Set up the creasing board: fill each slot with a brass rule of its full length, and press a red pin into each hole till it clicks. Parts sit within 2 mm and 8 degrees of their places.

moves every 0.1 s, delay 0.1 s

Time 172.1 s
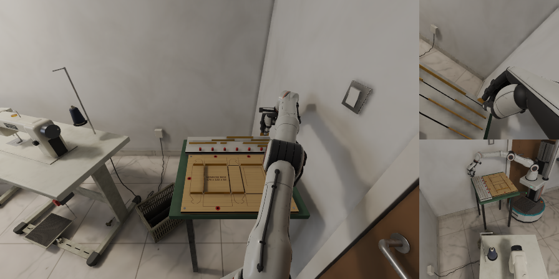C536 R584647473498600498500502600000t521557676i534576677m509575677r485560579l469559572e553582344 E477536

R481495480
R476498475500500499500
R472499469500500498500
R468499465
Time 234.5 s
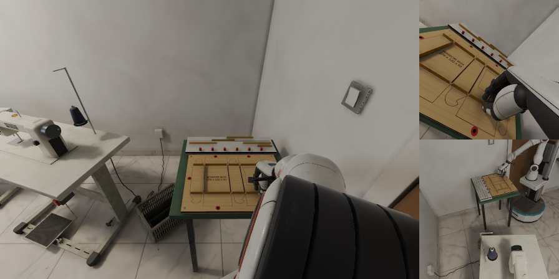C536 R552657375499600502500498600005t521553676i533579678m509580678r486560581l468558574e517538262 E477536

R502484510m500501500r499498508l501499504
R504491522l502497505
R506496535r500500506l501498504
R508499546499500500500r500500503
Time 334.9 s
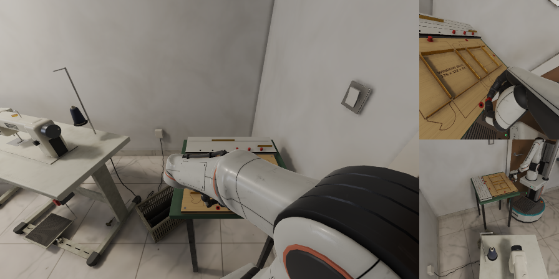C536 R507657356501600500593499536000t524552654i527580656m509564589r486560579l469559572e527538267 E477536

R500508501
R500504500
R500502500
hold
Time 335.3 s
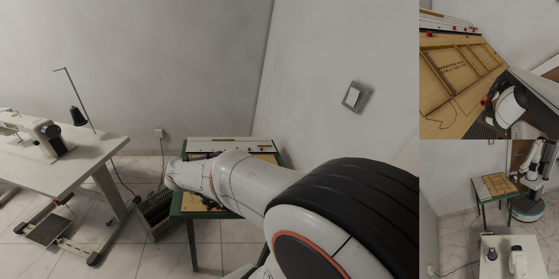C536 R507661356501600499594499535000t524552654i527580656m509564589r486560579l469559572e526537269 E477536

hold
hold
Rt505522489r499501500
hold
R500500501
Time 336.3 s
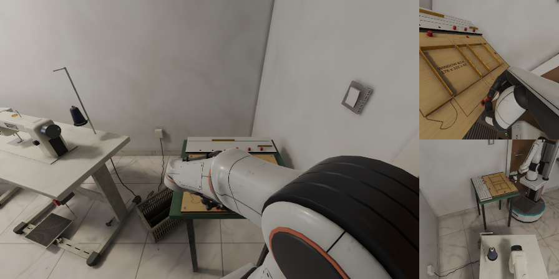C536 R507661356501600499594499535000t525552654i527580656m509564589r485561580l469559572e525537270 E477536

R501508499
R501506499
R500505500
R500504500
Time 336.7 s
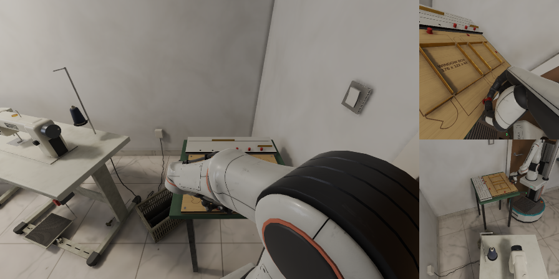C536 R507664356501600499594499535000t525552654i527580656m509564589r485561580l469559572e524537272 E477536

R500503499
hold
hold
R501505499
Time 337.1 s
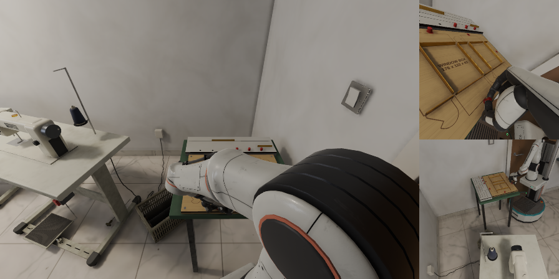C536 R507665356501600500594499535000t525552654i527580656m509564589r485561580l469559572e524537272 E477536

R501508499
R501509498
R501510498499500500500
R501511498t503521490
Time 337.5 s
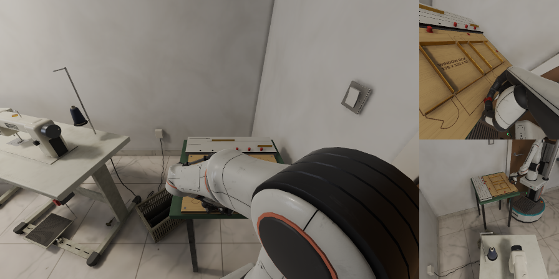C536 R507666356501600500594500535000t525552653i527580656m509564589r485561580l469559572e523537273 E477536

R501512498
hold
hold
R501504499t501511496i502489495
R501500500t500501500i500499500
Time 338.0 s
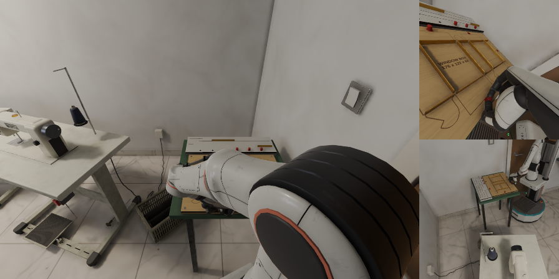C536 R507667356500600500594500535000t525551653i527580655m509564589r485561580l469559572e523537274 E477536

R501498500500500500500t500499500i500501500
R500497500t500498500i499502500
R500494500t500498499i500502499
R501489500
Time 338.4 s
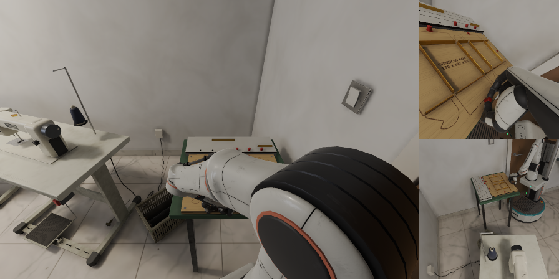C536 R507666356501600500594499535003t525549654i526582656m509564589r485561580l469559572e524537272 E477536

R501482500
R501478501t500500501i499503501m500498506r500499502l501498504
R502481506t500500501m500499508r500497509
R504488513500501500500t500499501i499503501m500500508r500499507l501498508
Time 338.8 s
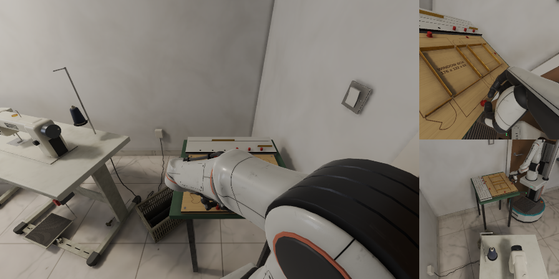C536 R508658356500600500593500535004t525548654i526584656m509563593r485560581l469558574e527537268 E477536

R509494525m500500508r500499504l501499506
R513498537500502500500m500500503r500500503l500500504
R515500544500503500500m500500503r500500503l500500502
R516500548500503499500m500500503r500500503l501500502
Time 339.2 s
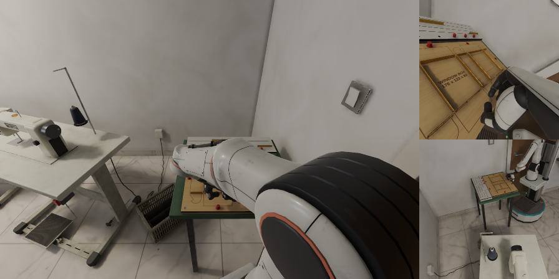C536 R511656367500600499594500534006t525547654i525587656m509563601r486558588l469556581e523537273 E477536

R517499550501503499500m500500503r500500503l501499503
R517499550502503500500m500500503r500500503
R517499549502503500500r500499502
R517500549501502499500m500499502r500499502
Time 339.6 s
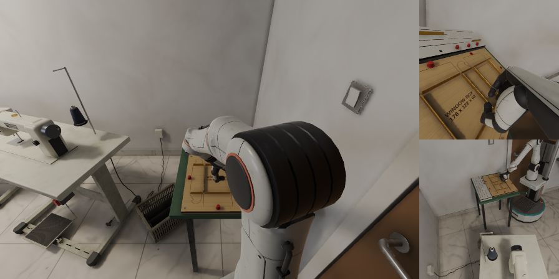C536 R519656391499600498596501529006t525547654i525587656m509562604r486558592l469555584e517540294 E477536

R517500550501502499500
R516499549502503499500
R517499549502503500500
R517499550502503500500
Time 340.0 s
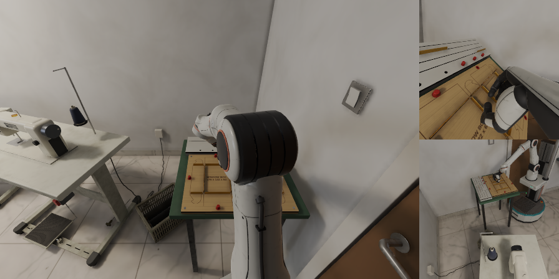C536 R525656410500600498597500525006t525547654i525587656m509561606r486557594l469555585e515544307 E477536

R517499550502503500500
R516499548502502499500
R516499545501502499500
R513500541501502500500
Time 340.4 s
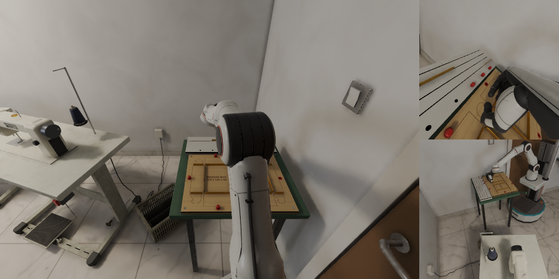C536 R532656432500600498598500521006t525547654i525587656m509561606r486557594l469555585e515554324 E477536

R510503530502502500500
R505506516
R502509506
R500512502
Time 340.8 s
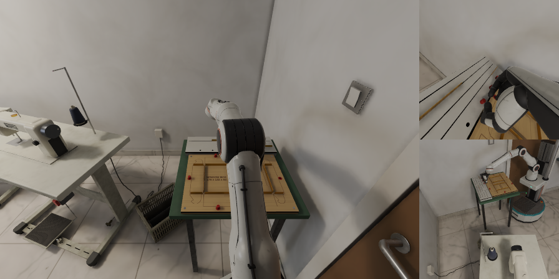C536 R540654443500600499598500518006t525547654i525587656m509561606r486557594l469555585e518560334 E477536

R500512500
R500509499
R500506499
R500504499
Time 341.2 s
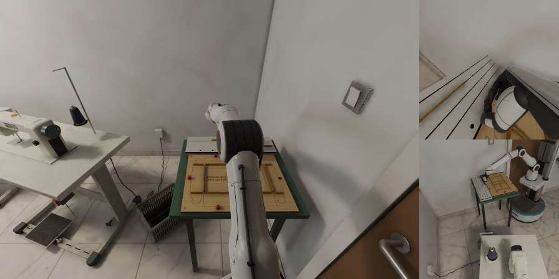C536 R536663446500600499598500519006t525547654i525587656m509561606r486557594l469555585e516565337 E477536

hold
R500500499
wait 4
R500499498
hold
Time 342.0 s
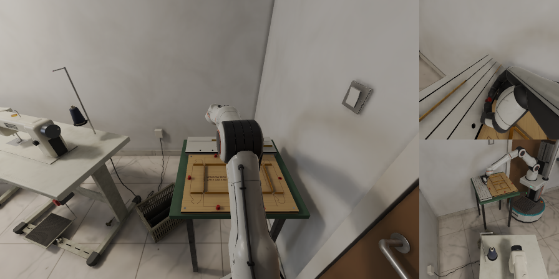C536 R536664446500600499598500519006t525547654i525587656m509561606r486557594l469555585e516565337 E477536

hold
hold
Rt500505500i500495500
hold
Ri500495500
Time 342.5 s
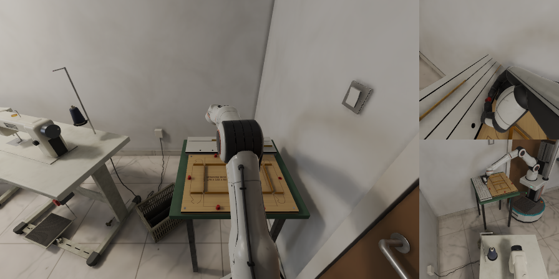C536 R536664446500600500598500519001t525550654i525583657m509561605r486557594l469555585e516565337 E477536

Rt500498500i500499500
Rt501506497i502492496m500500498r500500498l501500498
Rt502515492i503484491m500500495r500500496l501501496
Rt503522489i504480488r500500496
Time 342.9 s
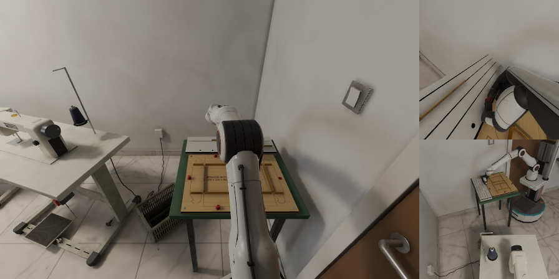C536 R536664446500600499598500519000t525551653i526581656m509561603r486557592l470556583e516565337 E477536

Rm500500495r500500496l501501496
Rt502522490i504480489m500500495r500500496l501501497
Rr500501496l501501497
R500496499t503521489m500500496r500501496l500501497
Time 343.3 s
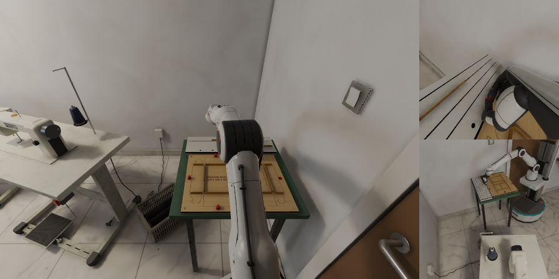C536 R536664446500600499598500519000t525552654i526581656m509561597r486557587l470557579e516565337 E477536

R500493499i504479488m500500496r500501496l500501497
R500488499
R500482499m500501496r500501496l500501497
R502481498
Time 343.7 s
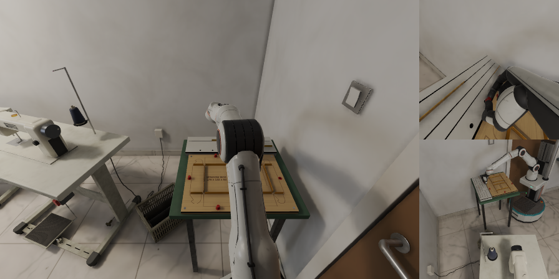C536 R536659446500600500598500519000t524553654i526581656m509562592r486558582l469558575e516564336 E477536

R506486495
R513492491m500502498r499502498l500501499
R520496487
R525499483
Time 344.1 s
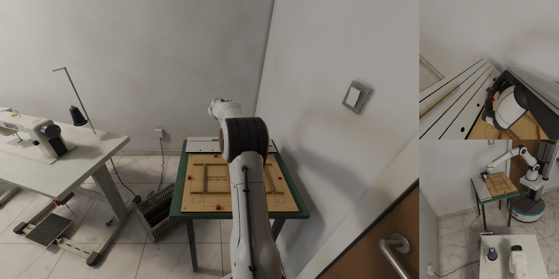C536 R542655442500600500598500519000t524553654i526581656m509564589r486560580l469560573e518560332 E477536

R527499482
R523501485
R514504490
R507508494
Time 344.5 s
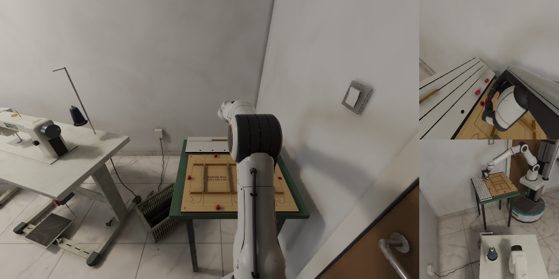C536 R551657437500600500598500519000t524553654i526581656m509564589r486560579l469560572e522556328 E477536

R503511497
R501511498
R500508499
R500503499
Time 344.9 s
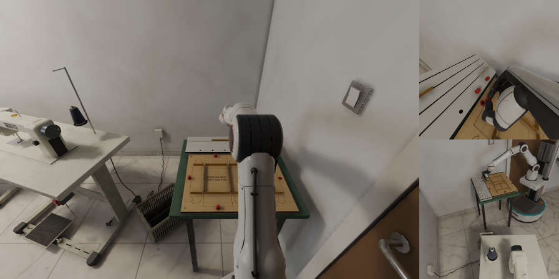C536 R552661436500600499598500519000t524553654i526581656m509564589r486560579l469560572e522557328 E477536

hold
R500499499
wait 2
R500503499
R500507499
R500508499
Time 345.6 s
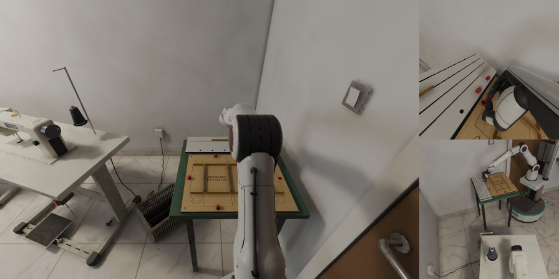C536 R552663436500600499598500519000t524553654i526581656m509564589r486560579l469560572e522558329 E477536

R500506499
R500505498
R500504498
R500503498
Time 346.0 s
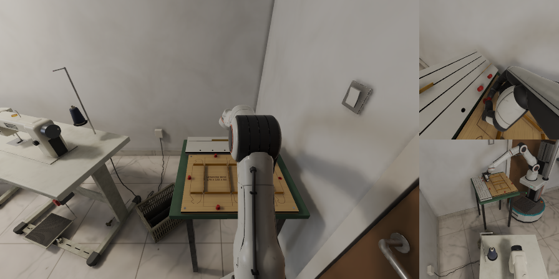C536 R552665436500600500598500519000t524553654i526581656m509564589r486560579l469560572e522558330 E477536

hold
hold
R500506498
R500510498499500500500
R500511497
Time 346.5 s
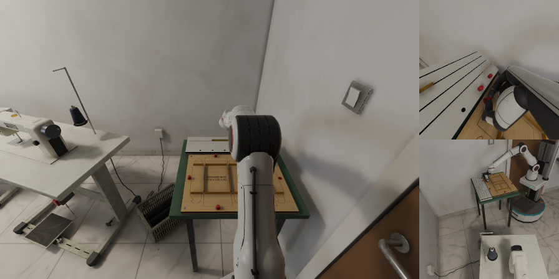C536 R552666436500600500598500519000t524552653i526581656m509564589r486560579l469560572e522558331 E477536

R500513497
R500512497
R500513496498500501500
R500514496
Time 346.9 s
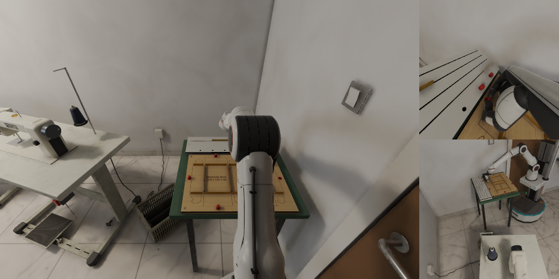C536 R552668436500600500598500519000t525552653i526580655m509564589r486560579l469560572e522559331 E477536

hold
R499513496
hold
R499512497t502516493i503485492
R499507498499501500500t501506498i501494498
R500501499t500499500i500500501
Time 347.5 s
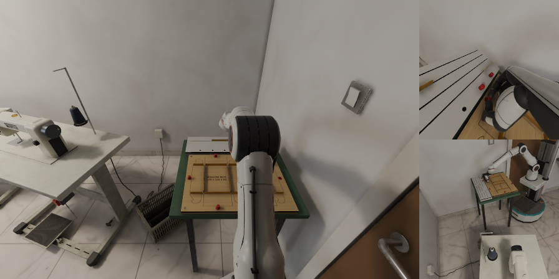C536 R552668436500600499598500519000t524552652i526580655m509564589r486560579l469560572e522559331 E477536

R500498499500500500500t500498500i500501500
R500495500t500498500i500502500
R500491500
R500487499
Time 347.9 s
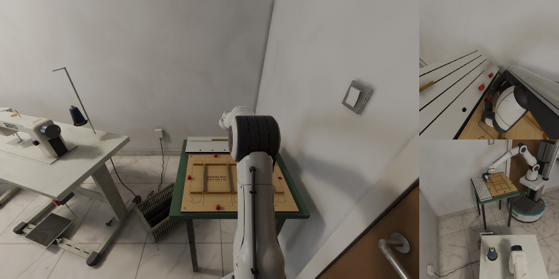C536 R552666436500600499598500519003t524549653i526583655m509564589r486560579l469560572e522558330 E477536

R500481498i499501500m500499502r500499501l500499501
R500476500t500499501i499503501m500499507r500500505l501497504
R501479504m500497511r500498505l502495506
R502487508t500499501m500498511r500498510l501498505
